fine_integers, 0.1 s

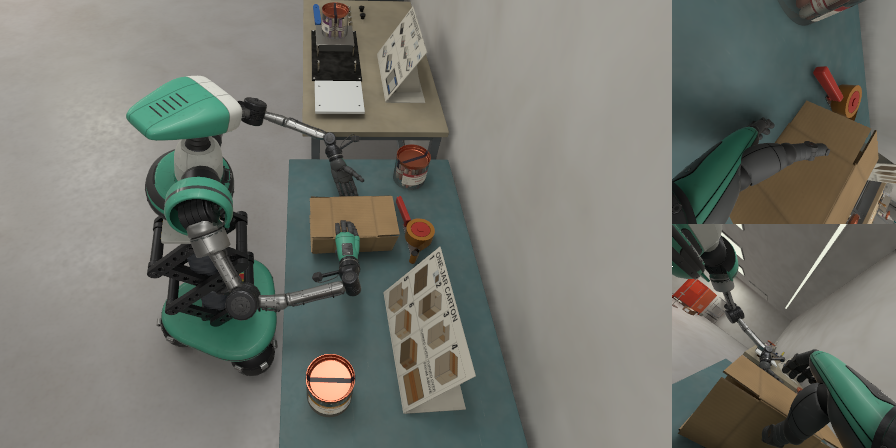R 477 -207 948, 5 73 -68, 3 68 73, 78, tips 15 0 124, 21 93 125, 4 93 126, -13 94 122, -28 95 107. L 560 103 859, -5 -100 0, -42 2 91, 82, tips 80 -38 107, 22 -135 104, 4 -136 112, -14 -134 108, -37 -124 85. Base. Camera 279 -1173 2209, 12 63 -77, 99 -14 4
47692,-20702,94774,777,28513,12456,7834,1473,-21,12436,2094,9340,12538,398,9287,12553,-1260,9360,12157,-2756,9463,10719,55971,10252,85889,15325,-3794,3038,8198,8023,-3835,10730,2226,-13465,10410,436,-13602,11165,-1376,-13371,10821,-3671,-12366,8478,0,0,0

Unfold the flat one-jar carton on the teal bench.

47680,-20747,94786,777,28512,12461,7840,1481,-10,12439,2089,9361,12535,404,9296,12563,-1256,9381,12155,-2746,9507,10717,55806,10189,85764,15249,-3816,3000,9600,1737,3379,10864,2101,-13025,10726,429,-13117,10851,-1231,-13348,10405,-3063,-12453,8381,-1,4,-1
